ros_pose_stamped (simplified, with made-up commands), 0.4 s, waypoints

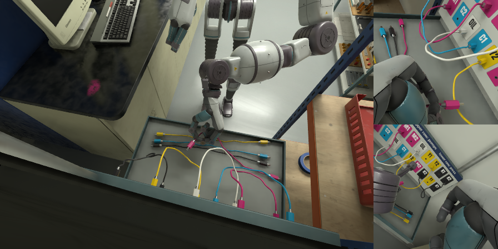R 518 -171 1132, 4 -31 -95, 99 -9 7, 17, tips 24 32 133, 25 84 135, 8 55 93. L 749 -86 901, 56 -61 -57, -41 -79 45, 0, tips 26 -49 133, 28 -66 137, 9 -56 78. Base. Camera 1015 -30 1539, -45 -14 -88, -15 99 -7
right_pose: {position: {x: 0.5178, y: -0.1710, z: 1.1321}, orientation: {x: 0.732, y: 0.662, z: -0.090, w: 0.131}}
right_gripper: {position: 0.0167}
right_thumb: {thumb_x: 0.0238, thumb_y: 0.0324, thumb_z: 0.1332}
right_index: {index_x: 0.0255, index_y: 0.0844, index_z: 0.1353}
right_middle: {middle_x: 0.0084, middle_y: 0.0547, middle_z: 0.0931}
left_pose: {position: {x: 0.7486, y: -0.0860, z: 0.9013}, orientation: {x: 0.878, y: -0.110, z: 0.355, w: 0.302}}
left_gripper: {position: 0.0000}
left_thumb: {thumb_x: 0.0260, thumb_y: -0.0489, thumb_z: 0.1334}
left_index: {index_x: 0.0275, index_y: -0.0657, index_z: 0.1365}
left_middle: {middle_x: 0.0087, middle_y: -0.0561, middle_z: 0.0784}
base: {forward: 0.0000, left: 0.0000, turn_left: 0.000}

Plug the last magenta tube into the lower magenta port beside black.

right_pose: {position: {x: 0.5180, y: -0.1718, z: 1.1314}, orientation: {x: 0.732, y: 0.662, z: -0.090, w: 0.130}}
right_thumb: {thumb_x: 0.0239, thumb_y: 0.0324, thumb_z: 0.1332}
right_index: {index_x: 0.0255, index_y: 0.0845, index_z: 0.1352}
right_middle: {middle_x: 0.0084, middle_y: 0.0548, middle_z: 0.0931}
left_pose: {position: {x: 0.8246, y: -0.1004, z: 0.9035}, orientation: {x: 0.885, y: 0.039, z: 0.354, w: 0.299}}
left_thumb: {thumb_x: 0.0290, thumb_y: -0.0741, thumb_z: 0.1164}
left_index: {index_x: 0.0335, index_y: -0.0397, index_z: 0.1165}
left_middle: {middle_x: 0.0088, middle_y: -0.0561, middle_z: 0.0785}
base: {forward: 0.0000, left: -0.0001, turn_left: 0.000}
